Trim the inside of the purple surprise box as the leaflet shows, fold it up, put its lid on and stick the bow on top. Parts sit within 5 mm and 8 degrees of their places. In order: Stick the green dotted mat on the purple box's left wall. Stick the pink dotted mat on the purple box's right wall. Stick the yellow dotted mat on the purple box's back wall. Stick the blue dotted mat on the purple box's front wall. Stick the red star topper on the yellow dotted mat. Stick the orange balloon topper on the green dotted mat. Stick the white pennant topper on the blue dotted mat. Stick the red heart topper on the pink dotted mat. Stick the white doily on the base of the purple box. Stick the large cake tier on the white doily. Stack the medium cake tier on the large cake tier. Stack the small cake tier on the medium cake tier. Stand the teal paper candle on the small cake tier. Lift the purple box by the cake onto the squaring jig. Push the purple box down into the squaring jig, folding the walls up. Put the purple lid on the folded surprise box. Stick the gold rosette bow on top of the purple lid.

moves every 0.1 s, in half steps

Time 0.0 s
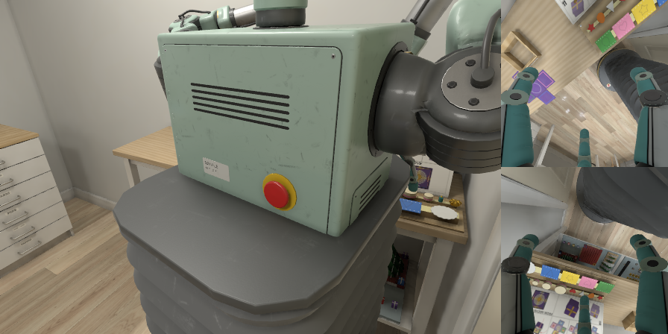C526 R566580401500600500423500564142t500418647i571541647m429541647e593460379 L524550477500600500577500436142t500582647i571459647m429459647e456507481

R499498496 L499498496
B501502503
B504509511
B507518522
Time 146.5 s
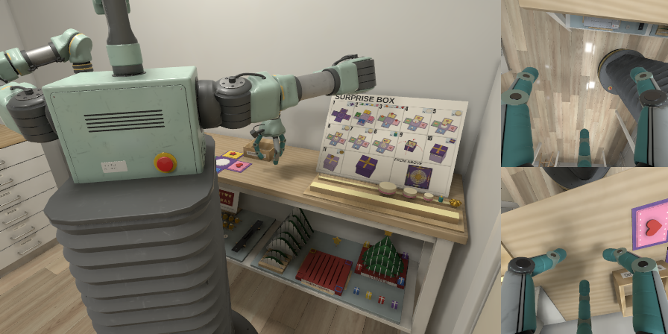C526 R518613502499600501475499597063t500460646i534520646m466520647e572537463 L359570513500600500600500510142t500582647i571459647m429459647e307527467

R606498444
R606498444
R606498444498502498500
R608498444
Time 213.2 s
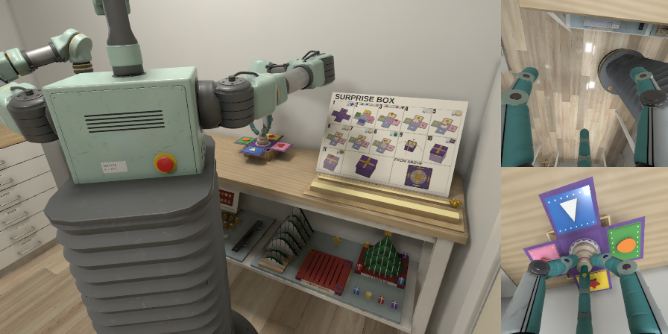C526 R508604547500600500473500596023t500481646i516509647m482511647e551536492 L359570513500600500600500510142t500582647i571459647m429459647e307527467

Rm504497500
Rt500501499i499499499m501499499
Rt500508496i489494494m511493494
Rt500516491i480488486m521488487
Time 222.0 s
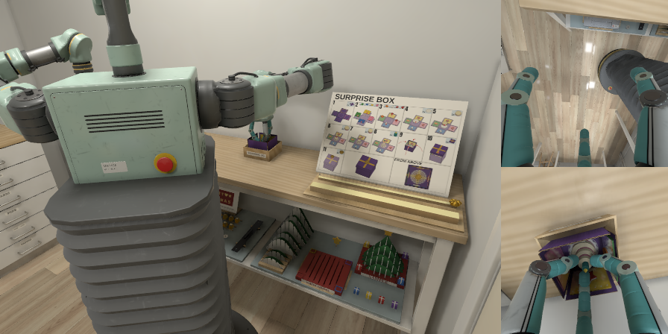C526 R508613548500600500473500596021t500481647i516509646m484509647e551541492 L359570513500600500600500510142t500582647i571459647m429459647e308527467

R500492498
R500486498
R500478498
R500472498
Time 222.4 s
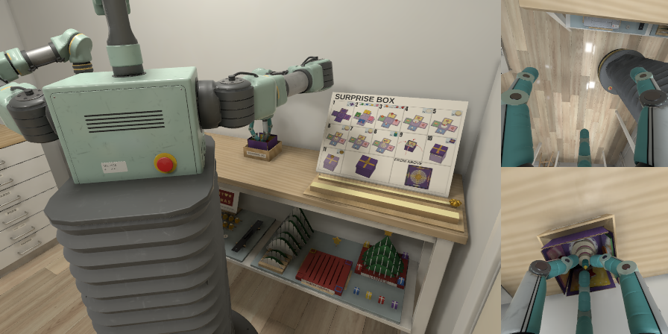C526 R508611548500600500473500596021t500481647i516509646m484509647e551540492 L359570513500600500600500510142t500582647i571459647m429459647e307527467

R500468498
R500468498t500496500i504502501m497502500
R494468499t500487500i511507501m489506500
R486470500500502500500t500480500i518510500m482510500
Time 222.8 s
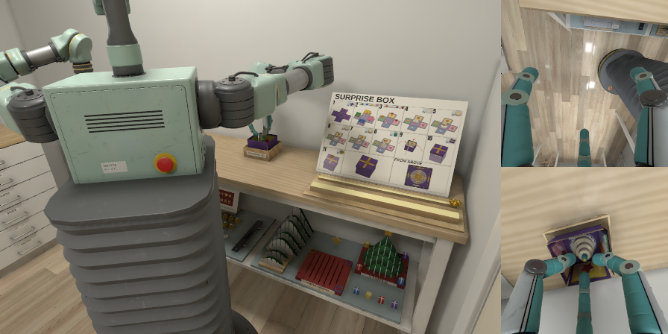C526 R507605548500600500473500596036t500473647i522513647m478513647e551537492 L359570513500600500600500510142t500582647i571459647m429459647e307527467

R472474502t500476500i522513500m478513500
R456478506t500474500i524514500m477514500
R440484508t500474500i524514500m476514500
R431492509t500476499i522513499m478513499
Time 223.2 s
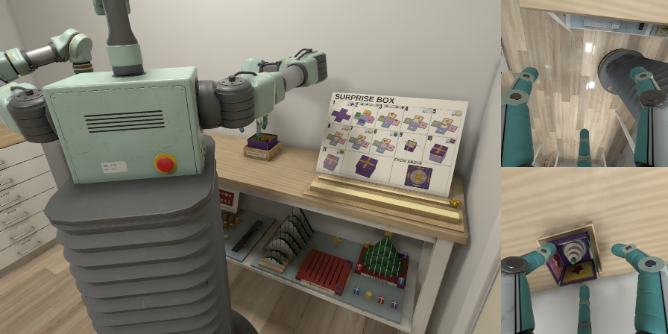C526 R499602549500600500474500596102t500440647i550529647m449529647e546535496 L359570513500600500600500510142t500582647i571459647m429459647e308527467

R423496510t500485499m485508499
R421498510500502500500
R419496511t500498500
R421496510
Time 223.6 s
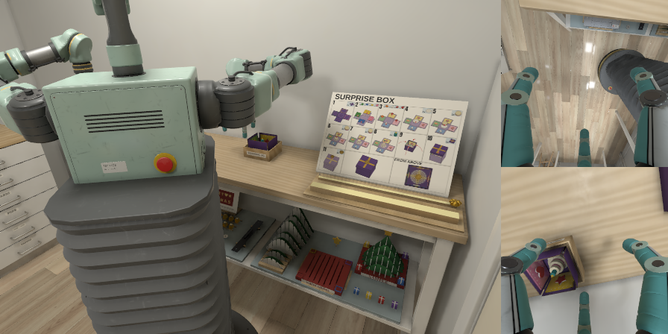C526 R484602552500600500475500597125t500429646i561535646m439535646e536534503 L359570513500600500600500510142t500582647i571459647m429459647e308527467

R421498510
R421502510
R421504510502502500500
R421506510
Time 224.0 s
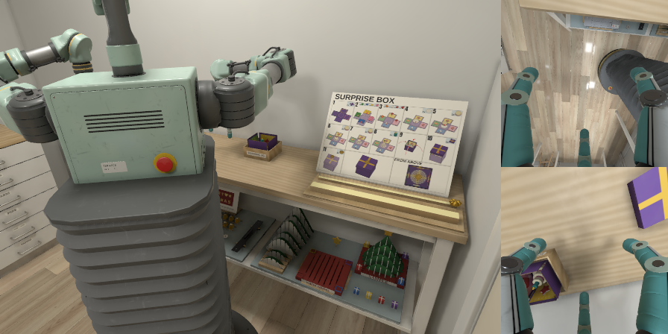C526 R468603555501600500475500597125t500429647i561536646m439535646e524533509 L359570513500600500600500510142t500582647i571459647m429459647e307527467

R423510510
R423514510500502502500
R425516510
R425518510
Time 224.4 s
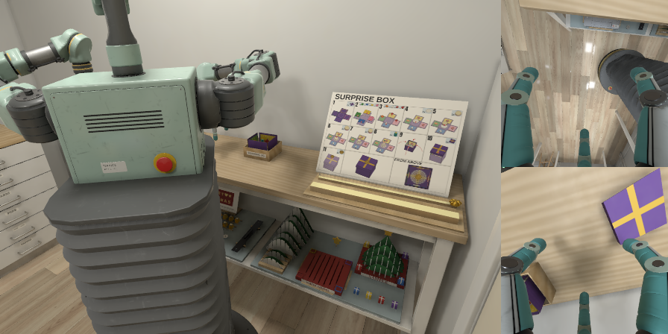C526 R454606557500600500476500597125t500429647i561536646m439535646e511535514 L359570513500600500600500510142t500582647i571459647m429459647e307527467

R427522510
R427526510
R429528509
R429530509
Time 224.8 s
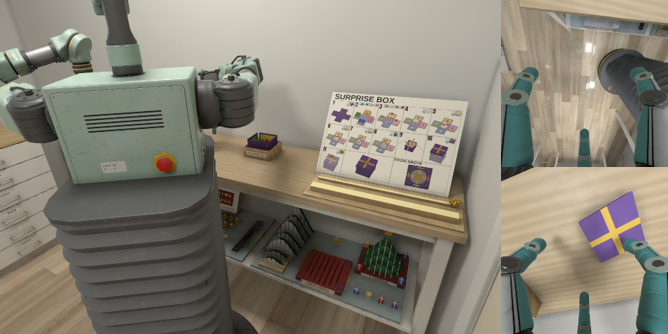C526 R440611559500600500476500597125t500429647i561536646m439535646e497539516 L359571513500600500600500510142t500582647i571459647m429459647e307527467

R435528508502502500500
R442526507
R454522506
R464518505
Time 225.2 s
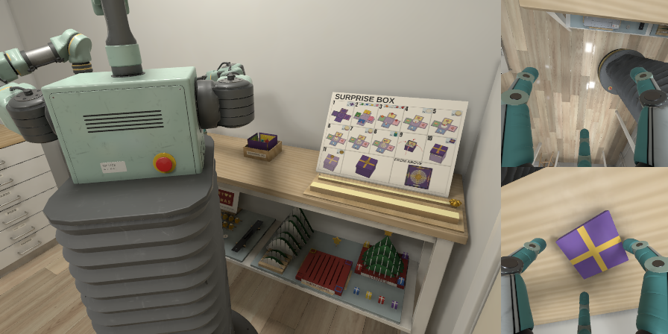C526 R430616561501600500477500597126t500429647i561536646m439535646e483544516 L359571513500600500600500510142t500582647i571459647m429459647e307527467

R476512501500500502500
R486504500
R494500499
hold
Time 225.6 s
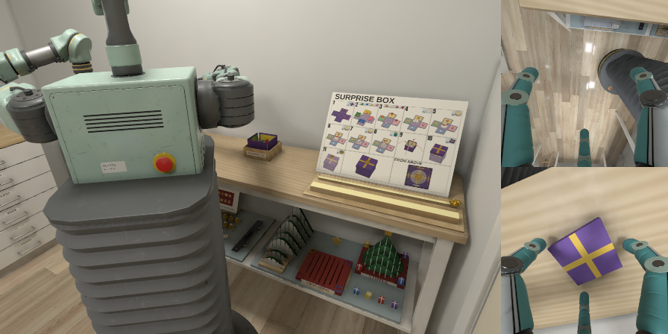C526 R426618562500600500477500597126t500429647i561536646m439535646e479546516 L359570513500600500600500510142t500582647i571459647m429459647e308527467

hold
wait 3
R505496495
hold
R506496497
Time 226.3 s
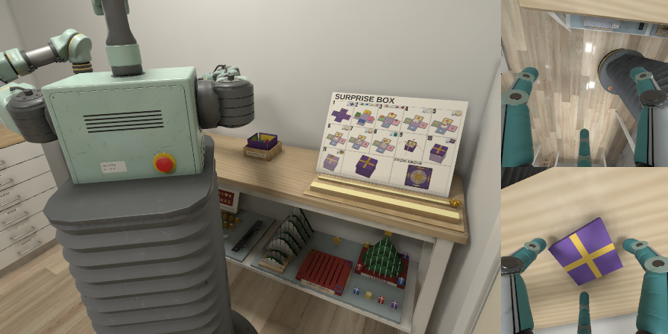C526 R426618562500600500477500597126t500429647i561536646m439535646e479546516 L359570513500600500600500510142t500582647i571459647m429459647e308527467

hold
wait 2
R502502498
R502508498
R501516496
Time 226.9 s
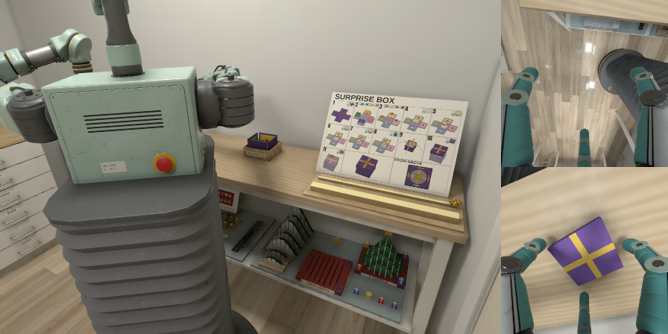C526 R426619562500600500477500597126t500429647i561536646m439535646e479546516 L359570513500600500600500510142t500582647i571459647m429459647e308527467

R503522496
R504524498
R504522498
R502516498500500500500
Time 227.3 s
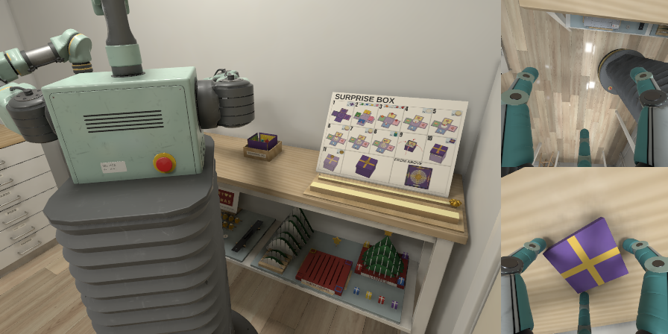C526 R426623562500600500477500597126t500429647i561536646m439535646e479550516 L359571513500600500600500510142t500582647i571459647m429459647e308527467

R502510498
R502504498
hold
hold
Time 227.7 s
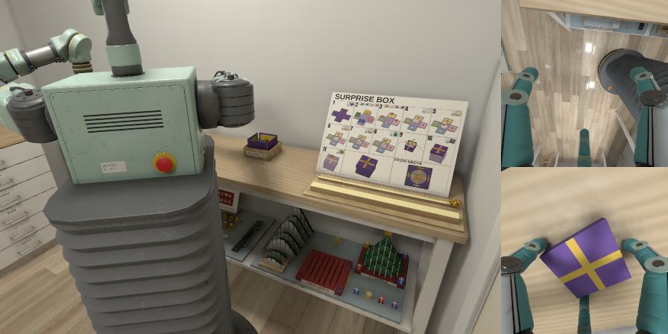C526 R426625562500600500477500597126t500429647i561536646m439535646e478551516 L359571513500600500600500510142t500582647i571459647m429459647e308527467

Rt500506500i496497500m504498500
Rt500514500i489493500m511494500
Ri489493500m511494500
Rt500505500i489494500m505497500
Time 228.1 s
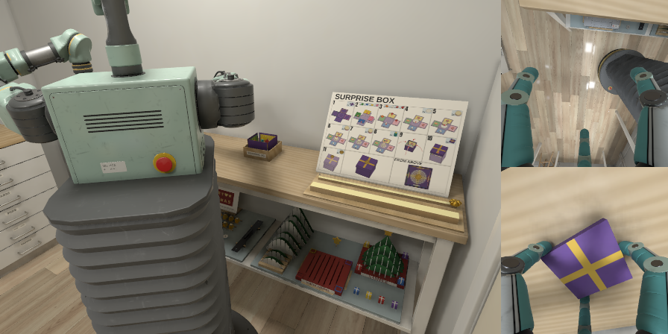C526 R426625562500600500477500597110t500438646i554531646m444532646e478551516 L359570513500600500600500510142t500582647i571459647m429459647e308527467

Rt500497501i496498501m504497501
Rt500502501i491495501m511494501
Rt500509501i489493501m516490501
Rt500512501
Rm511490501
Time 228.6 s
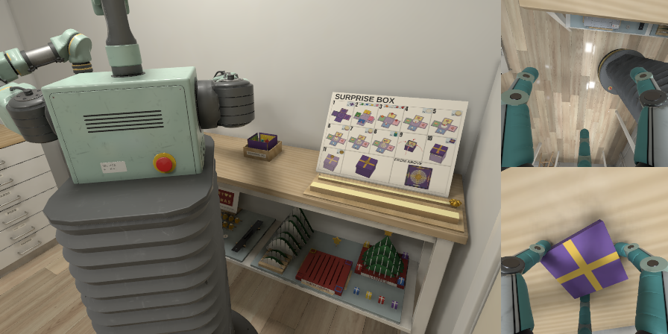C526 R426625562500600500477500597105t500436647i550528647m448531647e478551516 L359570513500600500600500510142t500582647i571459647m429459647e308527467

hold
Rm511490500
Ri491494500m511489500
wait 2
R503488496i492493500m510489500
R509476495
R525462493502502498500
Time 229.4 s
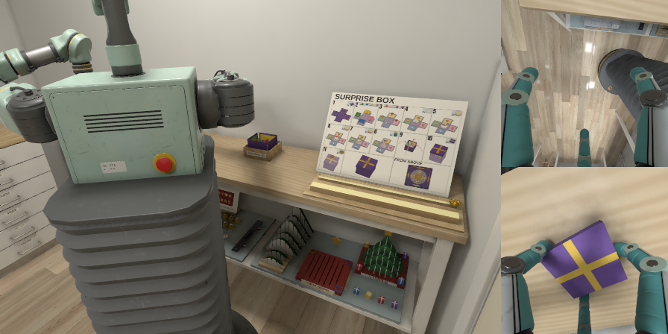C526 R426624562500600500477500597105t500436647i549528647m447530647e479550516 L359571513500600500600500510142t500582647i571459647m429459647e308527467

R547454490502504498500m510488500
R573444485501506496500
R588434480499508496500
R600432479501508494500t500511501i494493500m510488500
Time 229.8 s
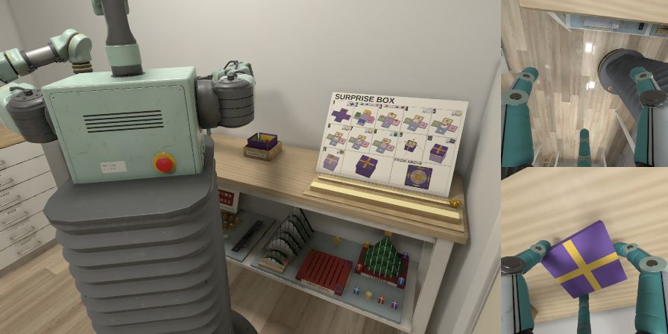C526 R438614560502600501481499598105t500436647i549528647m447529647e492542517 L359570513500600500600500510142t500582647i571459647m429459647e308527467

R604434478501508494500
R610442476501508494500
R612450475501508494500
R616462475501510492500
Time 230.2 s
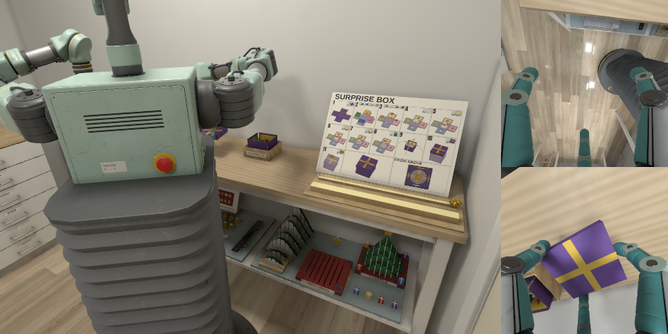C526 R458603555506600503486498599105t500435647i549527647m447529647e511532513 L359570513500600500600500510142t500582647i571459647m429459647e307527467

R620472474501510492500
R622482474501510492500i495493500
R622490474501510494500
R622496474503510492500
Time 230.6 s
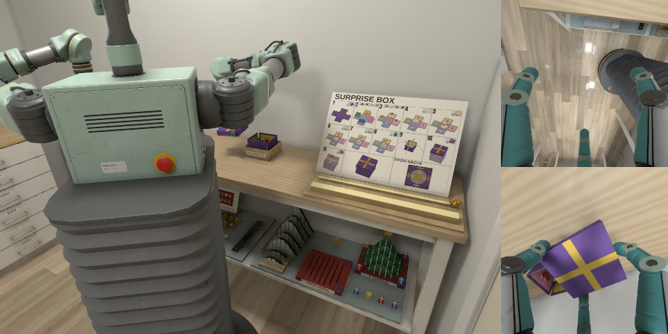C526 R480600551511599503492497600105t500435647i549527647m447529647e529528506 L359570513500600500600500510142t500582647i571459647m429459647e307527467

R620498476503510492500
R608504476503508494500
R592508480501506496500
R565510486501504496500
